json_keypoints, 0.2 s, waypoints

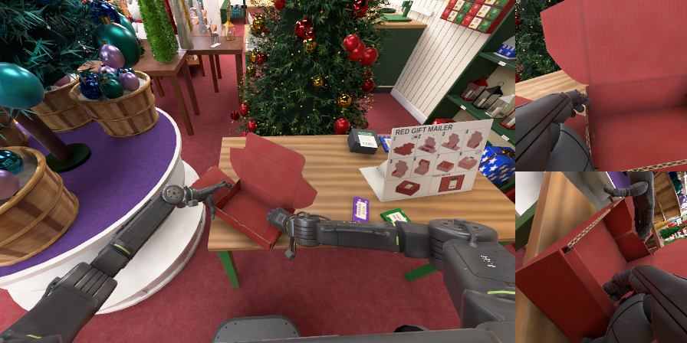R 437 -95 35, 25 -19 -95, 64 77 1, 48, tips 12 14 104, 18 75 105, 3 73 104, -11 69 102, -23 67 92. L 531 104 53, -20 -59 -78, -89 44 -11, 81, tips 12 31 89, 19 -110 90, 3 -111 91, -11 -111 87, -26 -105 71. Base. Head -3 49. Camera 128 -2 688, 66 -3 -75, -5 -100 0
{"right": {"points": [406.7, -72.4, 148.9, 415.2, -121.3, 34.5, 458.3, -69.3, 35.5], "thumb": [11.9, 13.9, 104.1], "index": [17.9, 74.9, 105.3], "middle": [3.0, 73.0, 104.3], "ring": [-11.0, 68.6, 102.1], "little": [-22.9, 67.2, 91.9]}, "left": {"points": [554.4, 175.0, 146.8, 485.8, 126.4, 47.5, 575.4, 81.9, 58.3], "thumb": [12.0, 31.4, 88.8], "index": [18.6, -109.6, 89.8], "middle": [3.3, -110.7, 90.9], "ring": [-10.5, -111.1, 87.5], "little": [-25.9, -104.6, 70.5]}, "base": [0.0, 0.0, 0.000], "head": [-0.048, 0.850]}

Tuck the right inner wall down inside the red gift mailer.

{"right": {"points": [405.4, -77.6, 146.9, 416.8, -121.6, 32.8, 450.6, -81.3, 32.8], "thumb": [13.9, 25.8, 102.2], "index": [17.0, 61.5, 105.1], "middle": [3.3, 64.4, 104.3], "ring": [-10.4, 64.9, 102.1], "little": [-23.0, 67.7, 92.0]}, "left": {"points": [556.2, 173.5, 140.4, 484.3, 126.2, 42.9, 574.1, 81.6, 50.2], "thumb": [11.1, 31.4, 89.2], "index": [9.6, -95.6, 96.4], "middle": [3.5, -110.6, 91.3], "ring": [-10.6, -111.3, 87.5], "little": [-26.2, -105.2, 69.3]}, "base": [-0.1, -0.1, 0.000]}
